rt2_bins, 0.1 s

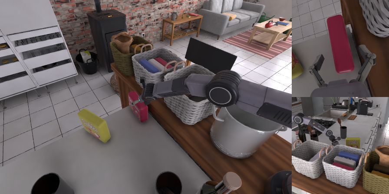R 621 -359 1054, 39 -46 -80, -74 -67 3, 84. Camera 479 195 1624, 14 -71 -69, -98 -18 -1

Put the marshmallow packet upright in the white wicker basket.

0 131 125 124 127 125 127 21
